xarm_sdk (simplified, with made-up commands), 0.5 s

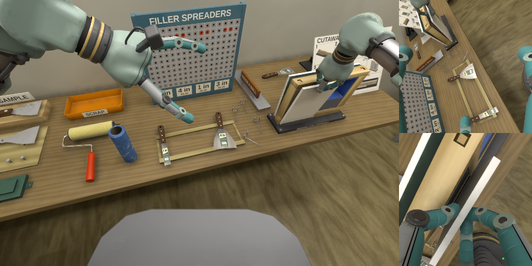R 667 -448 242, 26 -18 -95, -94 -28 -21, 4, tips 0 -16 147, 5 5 145, -6 5 144. L 423 38 440, 22 -71 -67, -97 -20 -10, 142, tips 0 82 147, 71 -41 147, -71 -41 147. Base. Head 0 52. Camera 104 -1 691, 62 0 -79, 0 -100 0
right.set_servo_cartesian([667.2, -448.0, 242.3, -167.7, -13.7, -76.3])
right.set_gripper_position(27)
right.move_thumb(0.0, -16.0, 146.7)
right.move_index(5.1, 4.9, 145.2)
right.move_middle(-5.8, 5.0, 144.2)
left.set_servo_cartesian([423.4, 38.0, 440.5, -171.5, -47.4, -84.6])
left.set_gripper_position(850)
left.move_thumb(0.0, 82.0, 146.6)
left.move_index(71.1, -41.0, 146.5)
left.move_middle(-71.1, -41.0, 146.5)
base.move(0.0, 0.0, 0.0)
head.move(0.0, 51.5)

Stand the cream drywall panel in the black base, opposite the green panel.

right.set_servo_cartesian([661.5, -449.5, 242.4, -167.6, -13.8, -76.4])
right.set_gripper_position(88)
right.move_thumb(0.0, -16.9, 146.1)
right.move_index(14.5, 8.2, 146.2)
right.move_middle(-14.9, 8.3, 146.3)
left.set_servo_cartesian([423.0, 38.2, 440.7, -171.5, -47.4, -84.6])
base.move(-0.1, -0.1, 0.0)
